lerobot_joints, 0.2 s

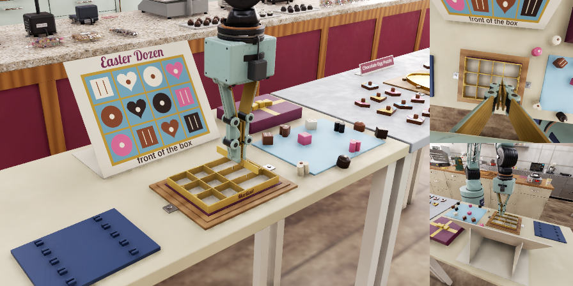R joints 41 27 120 1 32 49, 514 -409 77, 2 0 -100, -100 1 -2, 1. Torso joints 41. Base. Camera 1097 243 503, -57 -71 -42, -78 63 0
{"j1.pos": 40.5, "j2.pos": 27.3, "j3.pos": 120.1, "j4.pos": 1.4, "j5.pos": 31.9, "j6.pos": 49.1, "grip.pos": 0, "t1.pos": 41.3, "forward.pos": 0.0, "left.pos": 0.0, "turn_left.pos": 0.0}

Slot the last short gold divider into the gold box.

{"j1.pos": 40.7, "j2.pos": 27.7, "j3.pos": 120.6, "j4.pos": 0.4, "j5.pos": 31.6, "j6.pos": 49.5, "grip.pos": 0, "t1.pos": 41.2, "forward.pos": 0.0, "left.pos": 0.0, "turn_left.pos": 0.0}
